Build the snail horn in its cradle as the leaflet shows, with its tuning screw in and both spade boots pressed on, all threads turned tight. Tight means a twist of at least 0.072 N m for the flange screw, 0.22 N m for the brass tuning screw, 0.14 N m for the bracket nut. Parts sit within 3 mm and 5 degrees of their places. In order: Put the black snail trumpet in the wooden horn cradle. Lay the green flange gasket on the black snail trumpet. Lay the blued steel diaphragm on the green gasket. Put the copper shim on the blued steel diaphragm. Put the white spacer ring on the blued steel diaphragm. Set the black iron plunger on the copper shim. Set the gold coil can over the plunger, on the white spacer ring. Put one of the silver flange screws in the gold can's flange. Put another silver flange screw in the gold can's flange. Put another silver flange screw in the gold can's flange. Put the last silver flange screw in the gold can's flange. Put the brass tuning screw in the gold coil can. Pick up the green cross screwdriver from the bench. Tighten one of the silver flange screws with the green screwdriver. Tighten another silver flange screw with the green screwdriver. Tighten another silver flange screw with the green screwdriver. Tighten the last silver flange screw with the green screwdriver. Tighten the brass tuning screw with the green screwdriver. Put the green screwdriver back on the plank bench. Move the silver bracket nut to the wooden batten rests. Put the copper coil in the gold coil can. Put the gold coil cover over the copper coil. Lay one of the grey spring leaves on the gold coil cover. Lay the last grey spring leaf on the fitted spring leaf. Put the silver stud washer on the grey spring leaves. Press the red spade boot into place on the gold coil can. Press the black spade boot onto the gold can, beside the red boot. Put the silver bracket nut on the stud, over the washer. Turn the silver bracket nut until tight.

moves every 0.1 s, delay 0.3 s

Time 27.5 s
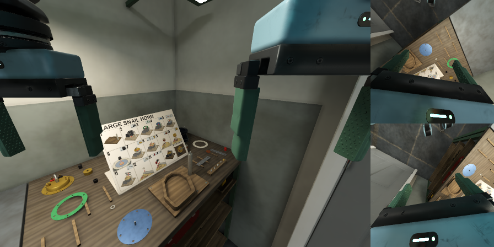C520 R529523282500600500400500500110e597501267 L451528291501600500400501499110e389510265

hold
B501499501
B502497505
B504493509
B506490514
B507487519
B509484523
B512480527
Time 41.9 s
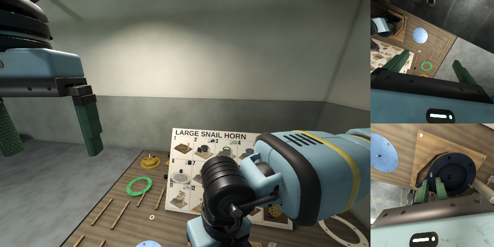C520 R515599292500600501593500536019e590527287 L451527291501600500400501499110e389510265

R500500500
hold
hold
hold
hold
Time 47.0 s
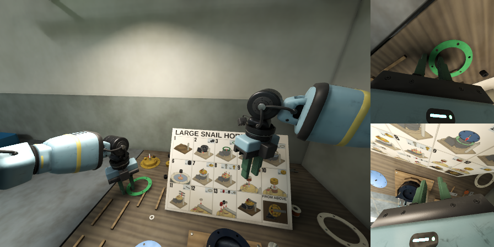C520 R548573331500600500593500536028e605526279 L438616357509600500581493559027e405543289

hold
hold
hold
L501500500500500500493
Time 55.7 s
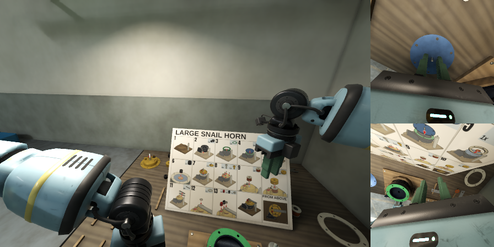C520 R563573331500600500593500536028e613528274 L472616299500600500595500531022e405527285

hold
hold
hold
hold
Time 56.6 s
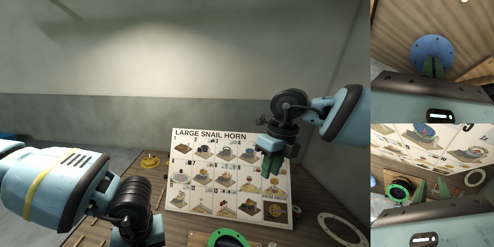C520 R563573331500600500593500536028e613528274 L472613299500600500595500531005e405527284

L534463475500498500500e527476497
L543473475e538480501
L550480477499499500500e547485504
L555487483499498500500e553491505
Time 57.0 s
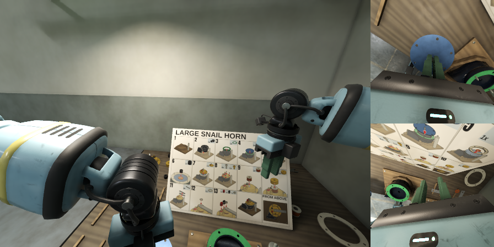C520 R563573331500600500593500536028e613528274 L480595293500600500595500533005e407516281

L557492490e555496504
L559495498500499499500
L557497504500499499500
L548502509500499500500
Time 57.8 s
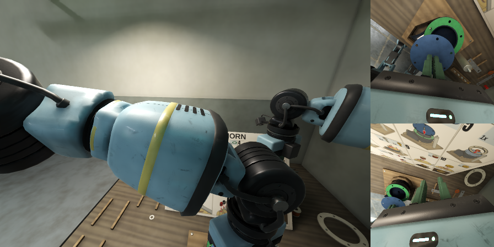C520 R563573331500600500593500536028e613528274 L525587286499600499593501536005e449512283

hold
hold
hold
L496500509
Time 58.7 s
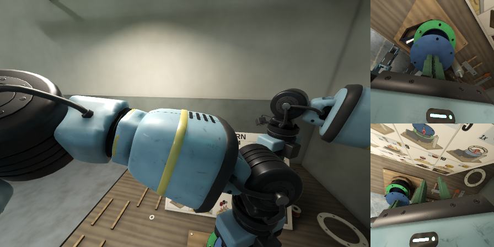C520 R563573331500600500593500536028e613528274 L527590291500600500593500537005e453516284

hold
hold
hold
L500501500500501500500
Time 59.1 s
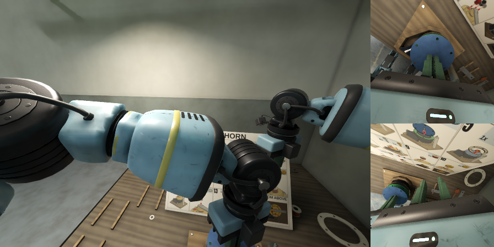C520 R563573331500600500593500536028e614528274 L525591296500600500593500537005e451517286

L500503500
L500505500
L500506500
L500506500
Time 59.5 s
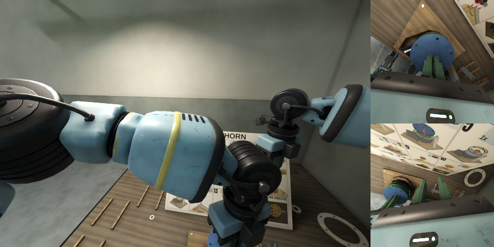C520 R563573331500600500593500536028e613528274 L525592296500600500593500536005e451517286

L500505500
L500505500
L500506500
L500505500
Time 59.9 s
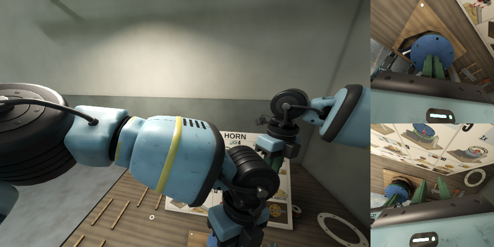C520 R563573331500600500593500536028e613528274 L525594296500600500593500536005e452519286

L500500500
hold
hold
hold
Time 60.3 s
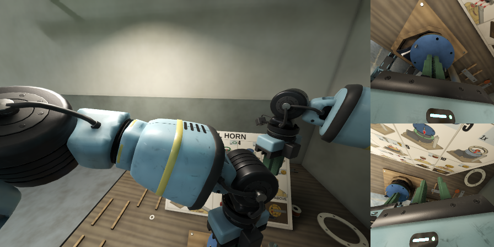C520 R563573331500600500593500536028e614528274 L525596296500600500593500536005e452519287

hold
hold
hold
hold
L500499500500500500510
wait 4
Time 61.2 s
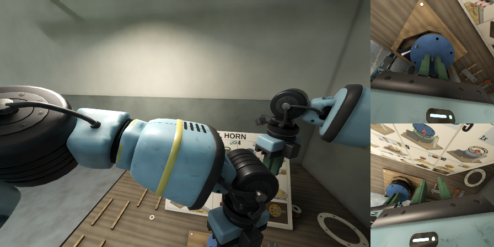C520 R563573331500600500593500536028e613528274 L525595296500600500593500536015e452519286

hold
R500491500 L500491500
R500481500 L497483503
R500473500 L484481517
R500470500 L470487530
R499475500 L464498535
R499483500 L468508532
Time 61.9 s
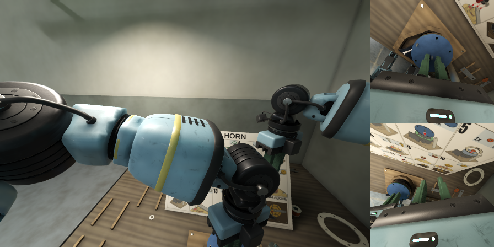C520 R563569331500600500593500536028e613527274 L524592296500600500593500536015e451518286

R501492500 L479514522
L489516511
R501500500 L496510504
L499504501
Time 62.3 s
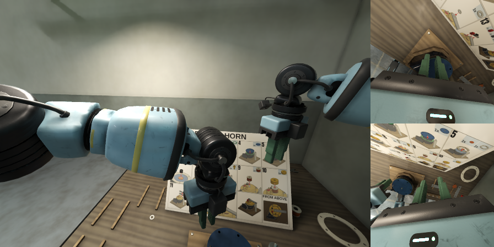C520 R563558331500600500593500536028e611522273 L510591311500600500593500536015e438521288

hold
hold
hold
B500503499
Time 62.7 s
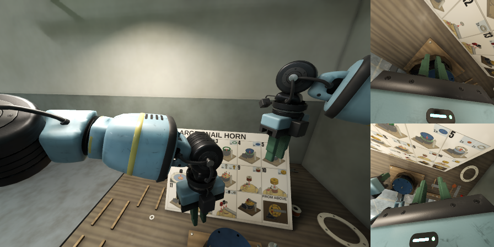C520 R563558331500600500593500536028e610522273 L508594313500600500593500536015e437522289

B500508496
B501514493
B501519491
B501524489
B502528487
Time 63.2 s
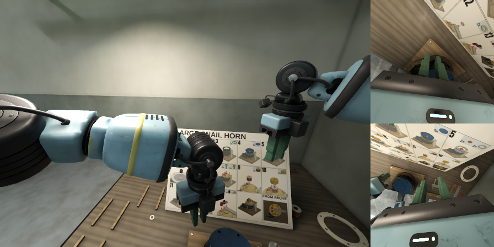C520 R563558331500600500593500536028e610522273 L508594313500600500593500536015e436522289

B502531485
B502534484
B502536483
B502536483
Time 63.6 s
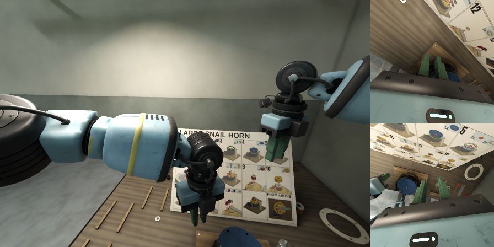C520 R563558331500600500593500536028e610522274 L508594313500600500593500536015e437522289

B502535483
B502534484
B502533485
B502530486
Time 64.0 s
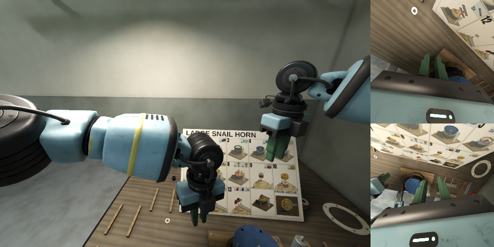C520 R563558331500600500593500536028e611522274 L508594313500600500593500536015e437522289

B502526487
B501522489
B501517492
B500511495
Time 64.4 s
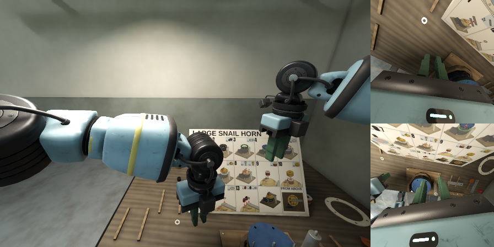C520 R563558331500600500593500536028e611522273 L508594313500600500593500536015e437522289

B500505497
hold
hold
hold
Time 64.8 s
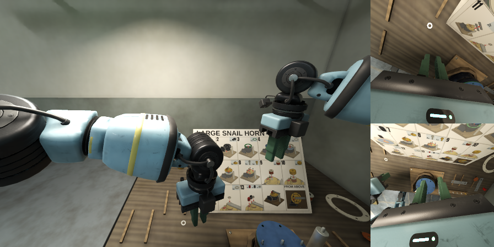C520 R563558331500600500593500536028e611522273 L508594313500600500593500536015e437522289

hold
hold
hold
R503501500500500500513
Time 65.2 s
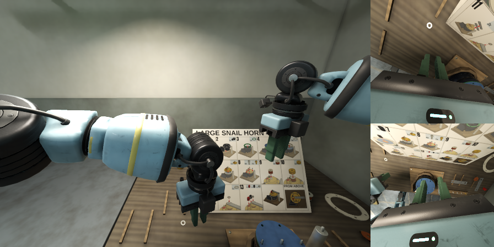C520 R563558331500600500593500536028e610522273 L508594313500600500593500536015e437522289

R514505497500499500500
R528511494
R543517491500498500500
R553522489500497500500
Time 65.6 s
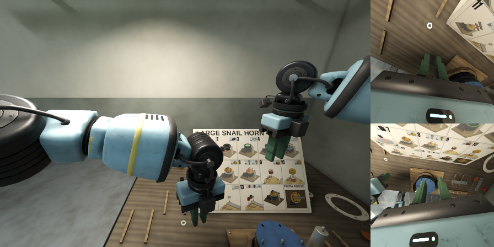C520 R564559331500600500593500536037e612523272 L508594313500600500593500536015e437522289

R557525488500497500500
R558525487500497500500e530518469
R558526487500497500500
R557527488500497500500
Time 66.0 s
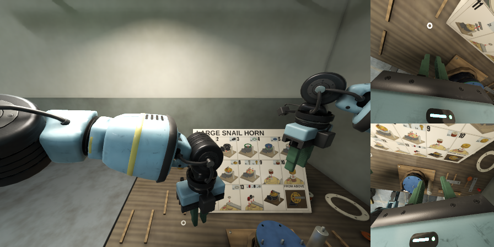C520 R580565327500600500592500539041e622529265 L508594313500600500593500536015e437522289

R557531488500498499500
R556532488500498499500
R553535489500497500500
R550538490500497500500
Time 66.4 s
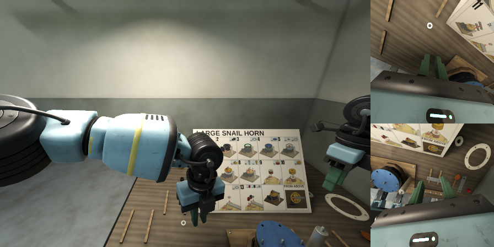C520 R605577322499600500590501543041e634538252 L508595313500600500593500536015e437522289

R542541491500497499500
R532540493
R518533496500498500500
R508525499e502503498
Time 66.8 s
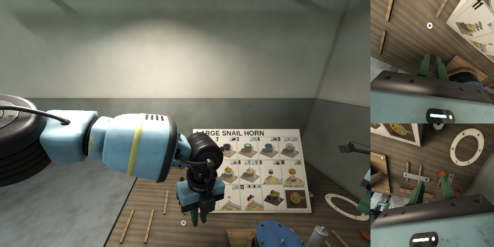C520 R629592317499600500589501546041e641546242 L508595313500600500593500536015e437522289

R502513500e501500499
Re501500499
hold
hold
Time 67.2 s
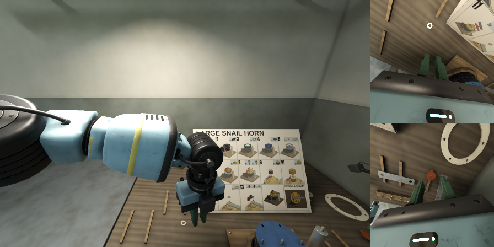C520 R638607315499600499587501549041e642550239 L508595313500600500593500536015e437522289

R498505500500507500500
R497510499500514500500
R497516498500517500500
R498518499501517499500
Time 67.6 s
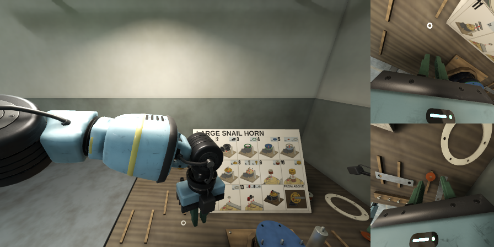C520 R638608315500600500588500548041e642551238 L508595313500600500593500536015e437522289

R499514499500511499500
R500508500
R500505500
R500504500
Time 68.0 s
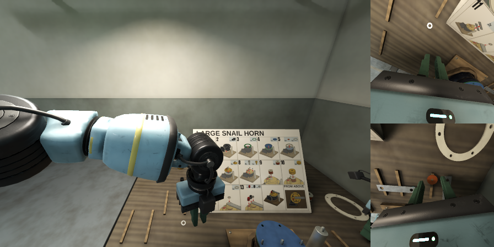C520 R637614315500600500596500528041e642552238 L508595313500600500593500536015e437522289

hold
hold
R500500500500500500482
hold
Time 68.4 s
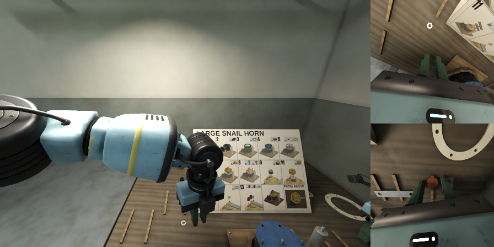C520 R637617314501600500597500525041e642552238 L508595313500600500593500536015e437522289

hold
hold
hold
R500500500500500500496
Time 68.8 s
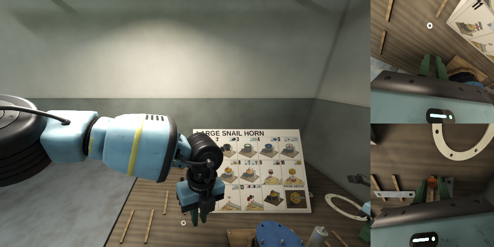C520 R637617315501600500597499525027e642552238 L508595313500600500593500536015e437522289

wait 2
R500489500
R498477501
R487464505
R474455509e496485510 Le501500500
R459458511500499500500e493483516
R448468510e491486521
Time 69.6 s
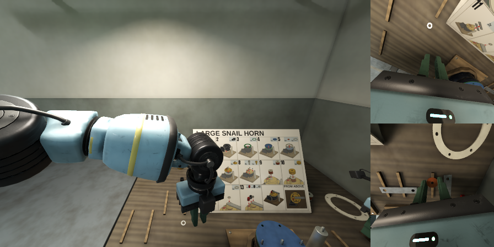C520 R636611315500600500597500524026e642552238 L508595313500600500593500536015e437522289

R441478507e490488521
R438484503e489487521
R436489497
R436491493
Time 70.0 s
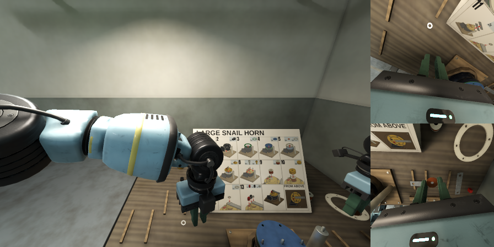C520 R614593319501600500597499525026e638544246 L508594313500600500593500536015e437522289

R437495487
R438497481e487489518
R440499475
R444500471500499501500
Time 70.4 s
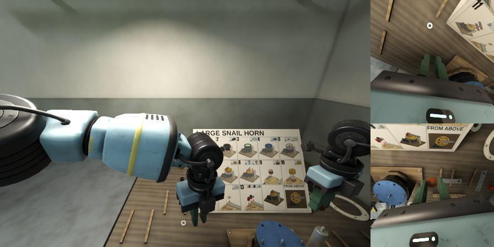C520 R589589317501600500597499525026e634541253 L508595313500600500593500536015e437522289

R453504471
R465507475
R481510485
R494510495
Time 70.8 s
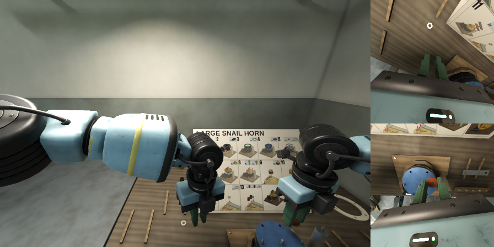C520 R565589306501600501597499526026e628537261 L508595313500600500593500536015e437522289

hold
hold
hold
R500500500
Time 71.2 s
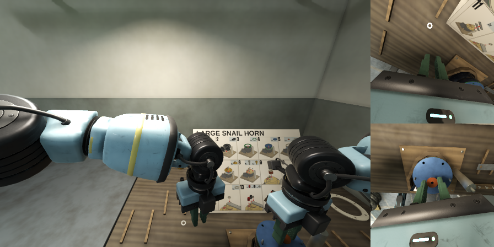C520 R557593300500600500597500526026e626537265 L508595313500600500593500536015e437522289

hold
R500501500499501500500e500495499
R501501499e500497499
R500503499
R500505500
R500504500
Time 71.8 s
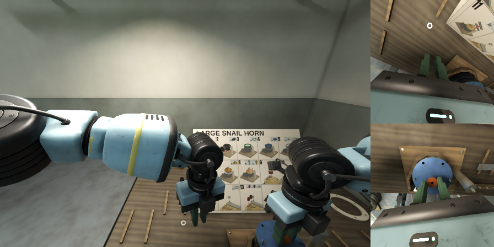C520 R557593300500600500597500525026e625536265 L508595313500600500593500536015e437522289

R500503500
R500503500
R500504500
R500505500
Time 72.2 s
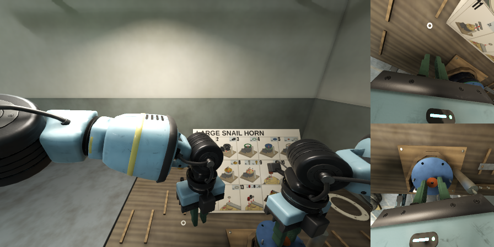C520 R557594300500600500597500525026e626537265 L508595313500600500593500536015e437522289

R500505500
R500505500
R500505500
R500506500
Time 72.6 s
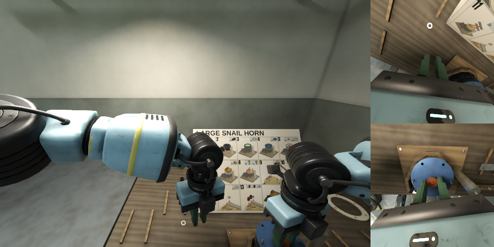C520 R557596300500600500597500525026e626537265 L508595313500600500593500536015e437522289

R500500500
hold
hold
hold
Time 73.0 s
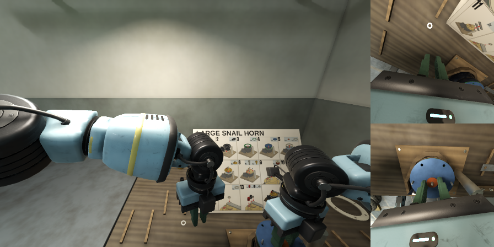C520 R557598300500600500597500525026e626538265 L508594313500600500593500536015e437522289

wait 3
R500500500500500500510
R500499500500500500509
hold
R500500500
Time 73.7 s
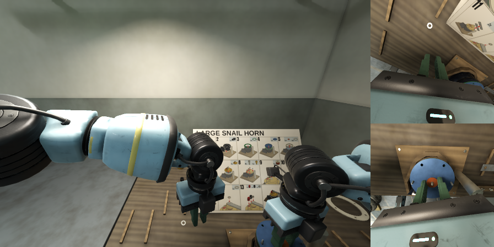C520 R557598300500600500597500525026e626538265 L508595313500600500593500536015e437522289

hold
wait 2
R501490500 L492493500
R503478501500500500492 L482487500
R515467507 L471490499
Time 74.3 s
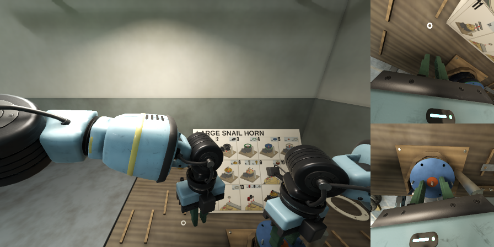C520 R557598300500600500597500525035e626538265 L508595313500600500593500536015e437522289

R529462514 L465500499
R543467520 L473508500
R552478524e513501481 L485511500
R558487526e512503482 L494508499
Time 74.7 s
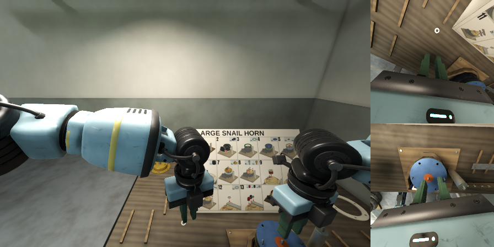C520 R562587302500600500597500525027e627536263 L499591312500600500593500536015e430520288

R559493526e509505487
R558498526e507505490
R558501527
R558506528
